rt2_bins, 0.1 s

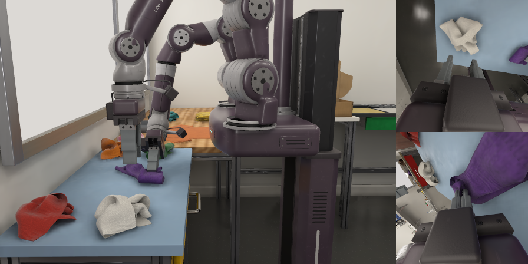R 329 17 831, 3 78 -62, -3 -62 -78, 6. L 328 300 952, 0 0 -100, 0 -100 0, 42. Base. Camera 183 993 1136, 0 -98 -19, -100 0 -1

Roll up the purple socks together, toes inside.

0 128 128 130 126 128 128 198 128 128 128 128 128 128 140 128 128 128
